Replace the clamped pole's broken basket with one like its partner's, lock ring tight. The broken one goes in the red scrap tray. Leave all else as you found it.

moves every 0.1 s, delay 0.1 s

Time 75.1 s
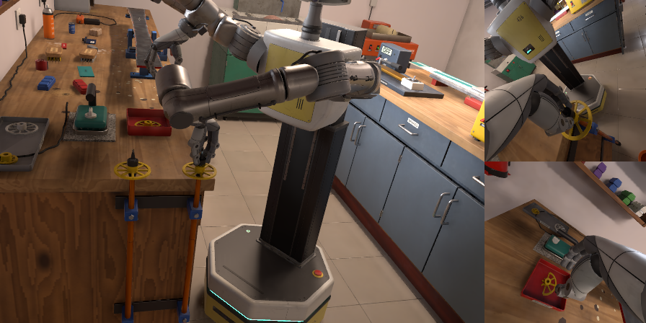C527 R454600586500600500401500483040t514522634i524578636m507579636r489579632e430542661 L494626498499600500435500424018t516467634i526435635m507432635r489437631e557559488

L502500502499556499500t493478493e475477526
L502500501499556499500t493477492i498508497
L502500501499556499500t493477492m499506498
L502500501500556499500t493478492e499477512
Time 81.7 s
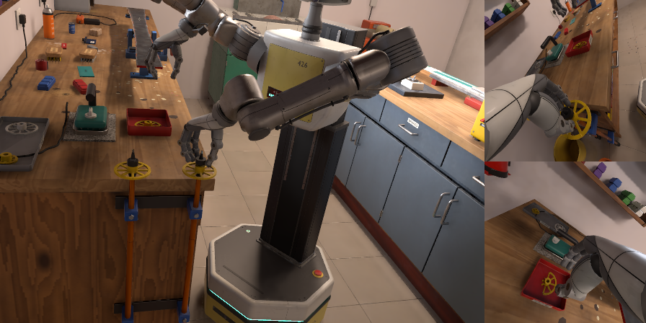C527 R454600586500600500401500483040t514522634i524578636m507579636r489579632e430542661 L494626498500600500582500443024t515469635i525430635m506429635r489428631e592542480

Lt500495498i500503499m500502499r500505500
Lt502482494i499509497m500504498r500504500
L501499501500502500500t503472489i498515494m500507496
L501499501500513500500t502476492i498512496
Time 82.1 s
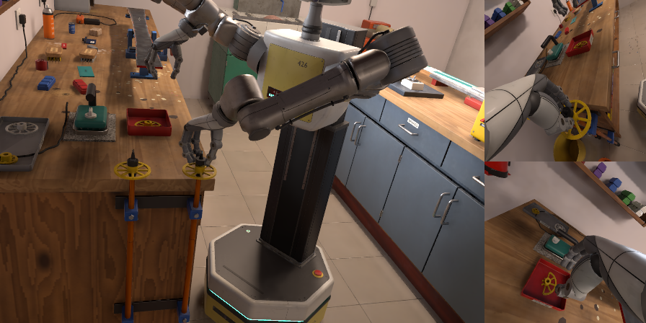C527 R454600586500600500401500483040t514522634i524578636m507579636r489579632e430542661 L494626498500600500583500444019t516467634i525433635m506431635r489434632e592541480

L500498500500527500500t502480493i498511497m500506498
L500499500500541500500t502476492i498513496m500507498
L500499500500550500500t502474490i498514495m500508497
L500499501500555500500t503472489i498516494m500510496r500502500
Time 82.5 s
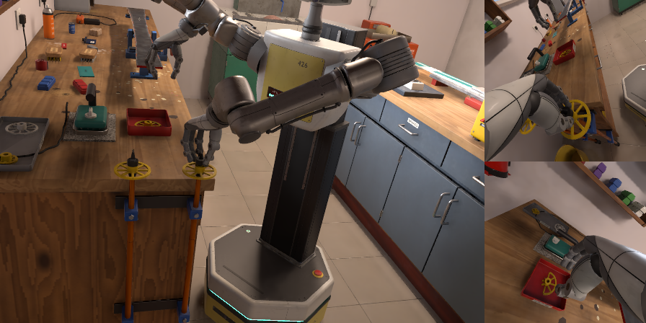C527 R454600586500600500401500483040t514522634i524578636m507579636r489579632e430542661 L494626498500600500560500420018t516466634i525433635m507431635r489435632e587548479

L499499501500556500500t502475491i498515495m500510497e446516515
L499499501500556500500t502477492i499514496m499509497
L500499502499556499500t501478492i499513496m499508497
L500499502499557499500t501481493i498511496
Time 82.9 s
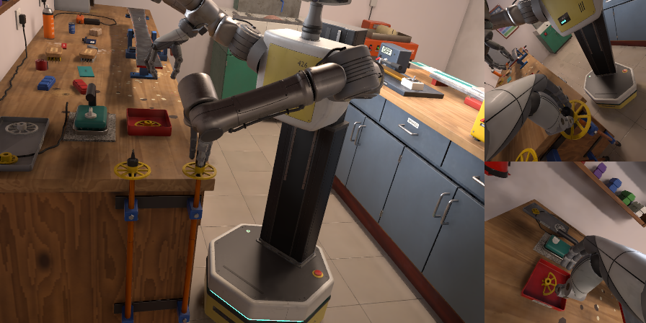C527 R454600586500600500401500483040t514522634i524578636m507579636r489579632e430542661 L494626497499600500486500401017t516466634i525433635m507431635r489437632e568554483

L500499502499556499500t501484495i498508497m500506498
L500499503499556499500t501485496i499507498
L500499503499557500500t501486496i499507498m500505498e470489526
L501499503499556500500t501485496
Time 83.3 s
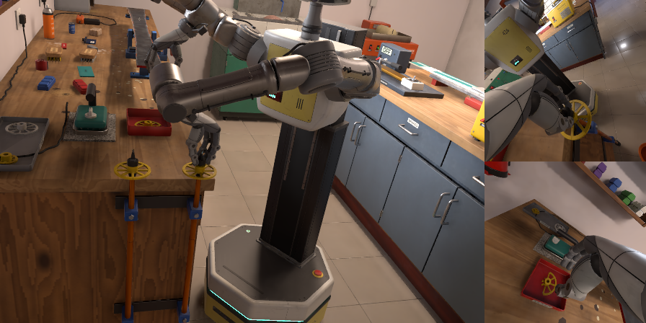C527 R454600586500600500401500483040t514522634i524578636m507579636r489579632e430542661 L494626497499600500420500440018t516467634i525434635m506431635r489437632e552555492

L501499503499556499500t500486496
L501499503499556499500t500486496
L501499503500556499500t500486496m500504499e499476512
L502499503500556500500t500485496
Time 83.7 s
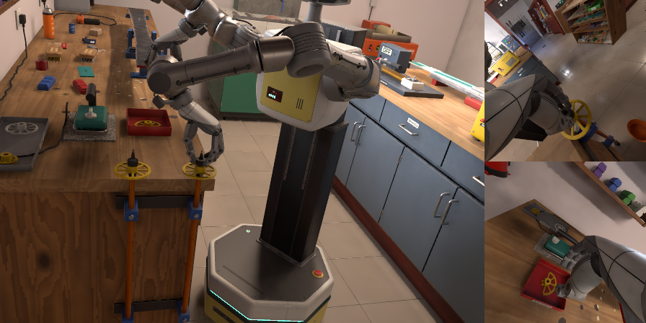C527 R454600586500600500401500483040t514522634i524578636m507579636r489579632e430542661 L493626497500600500401500515018t516467634i525433635m506431635r489437632e547547499

L502499503499556500500t501484495i499508497m500505498
L503499502499556500500t500485496m500506498
L503499502500557500500t500486496
L503499501500556500500t500486495i498509497
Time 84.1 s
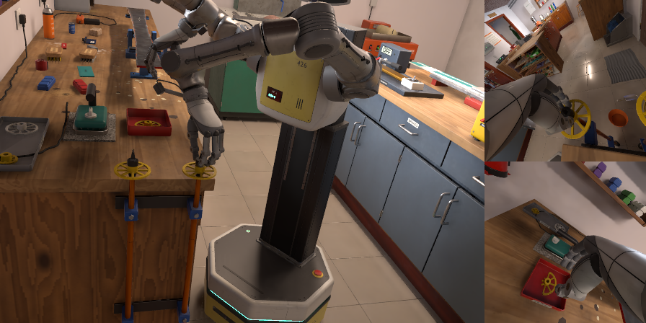C527 R454600586500600500401500483040t514522634i524578636m507579636r489579632e430542661 L493626498500600500441500580018t516466634i525433635m507430635r489437632e552537500

L503499501500556500500t500485495e534485486
L503499501500556500500t500485495
L503499501500557500500t501483495i499511497m500507497
L503499500500556501500t501481494m500508497e549502475
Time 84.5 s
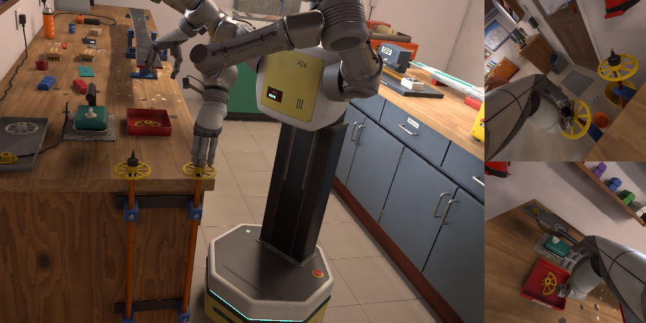C527 R454600586500600500401500483040t514522634i524578636m507579636r489579632e430542661 L493626498501600500515500599018t516466634i525433635m507431635r489437632e566531495

L504499500500556501500t501481494
L503499500501553501500t501481494
L503499500501549500500t500483495i498510497m499507497e538512483
L503499500501543501500t500485495i498509497
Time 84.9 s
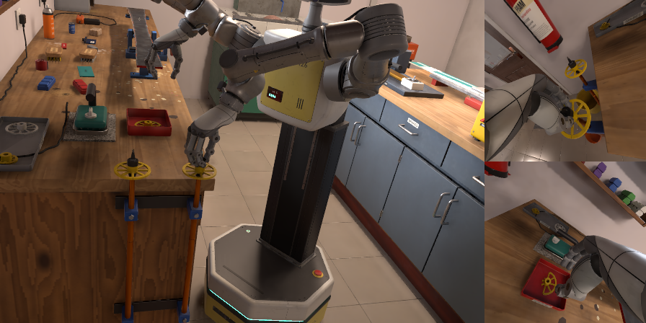C527 R454600586500600500401500483040t514522634i524578636m507579636r489579632e430542661 L494626499501600500580499560017t516466634i525433635m507431635r489437632e585533486

L502499500500537501500t500486496
L502499499501525501500t500487496i499508497m500506498
L502499499501512501500t500487496
Lt500487496
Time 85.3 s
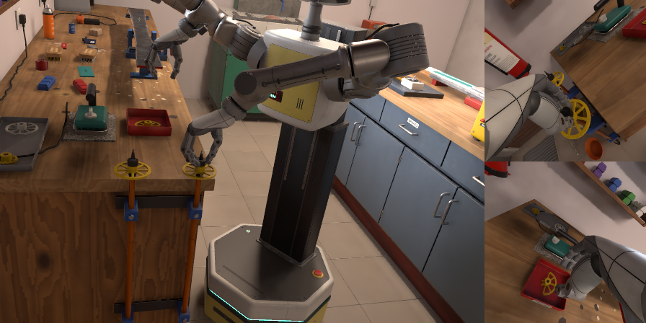C527 R454600586500600500401500483040t514522634i524578636m507579636r489579632e430542661 L494626498501600499599499513018t516466634i525433635m506431635r489437632e595540481

L501499500t500486496
Lt500486496
Lt500493498i499504499m500503499
L501499500500499501500t500500499i500499500m500499500
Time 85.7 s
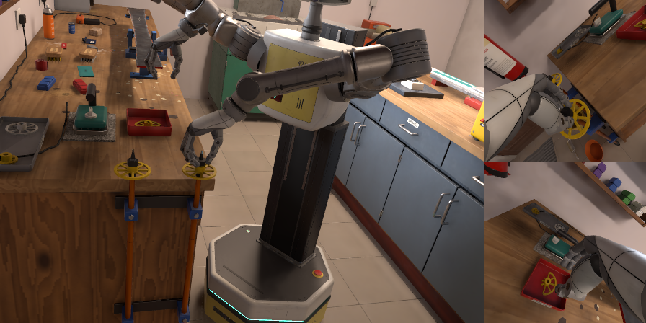C527 R454600586500600500401500483040t514522634i524578636m507579636r489579632e430542661 L494626498501600500599499510018t516466634i525433635m506431635r489437632e596541480

L501499500500492500500t500501500r500499500e493489506
L501499500500482500500i500499500m500499500
L501499501500470499500t500501500i500499500m500499500r500498500e480481512
L501499502499460500500t500501500i500499500m500498500r500498500e473488511
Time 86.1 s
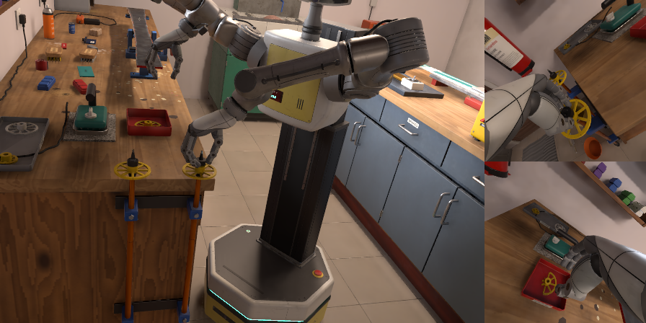C527 R454600586500600500401500483040t514522634i524578636m507579636r489579632e430542661 L494626498500600501596500527022t516468634i525431635m506429636r489436632e593537482

L500499501499452500500t499505500i500495500m500495500r500494500
L500499500499448500500t499507500i500491500m500492499r500489500
L500499501499446500500t499506500m500495500r500489500e450492523
L501499501499445499500i500497500m500499500
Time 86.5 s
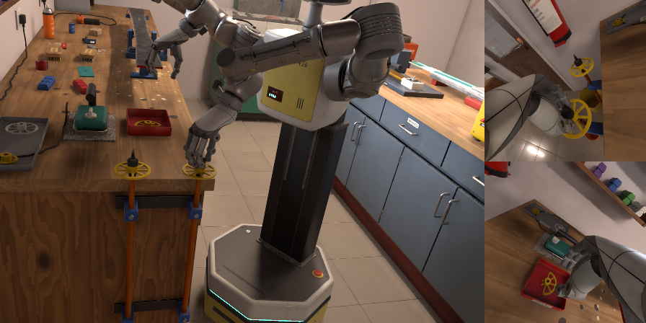C527 R454600586500600500401500483040t514522634i524578636m507579636r489579632e430542661 L494626498499600501550499587036t514474634i525422635m506421635r489425632e576531490

L501499501499445499500
L501500501499445499500e453509522
L501500501500445499500
L501500501500444499500e463513519
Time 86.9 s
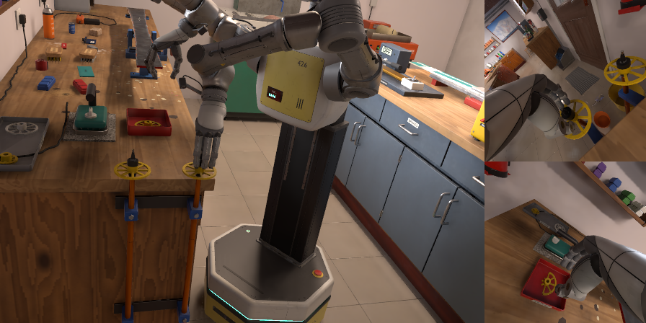C527 R454600586500600500401500483040t514522634i524578636m507579636r489579632e430542661 L493626498499600500484500599037t514475634i525422635m506422635r489422632e562532496

L502500501501445499500
L502499501500445499500
L502500501501445499500
L501500500501445499500e484528500
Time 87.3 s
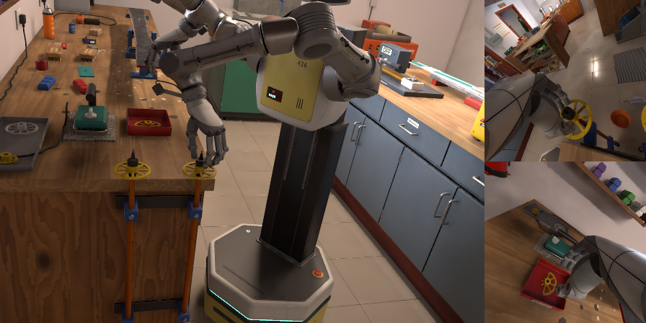C527 R454600586500600500401500483040t514522634i524578636m507579636r489579632e430542661 L493626498499600499419500559037t514475634i525422635m506422635r489422632e550538501

L502501500501445500500
L502500500501446500500
L502500500501446500500
L502500500501445500500
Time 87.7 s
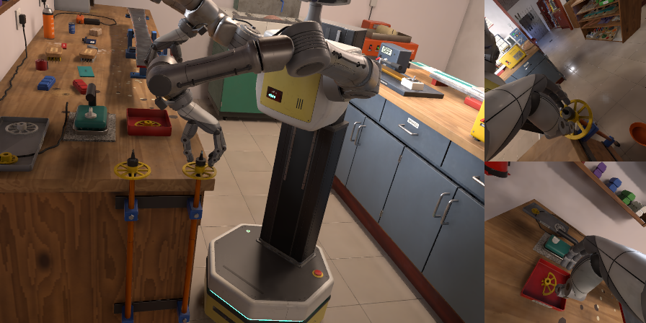C527 R454600586500600500401500483040t514522634i524578636m507579636r489579632e430542661 L493626498500600500403500475037t514475634i525422635m506422635r489422632e547551497

L502500500500445501500e518516480
L503499500500445501500
L503499500501446501500
L503499500502445501500
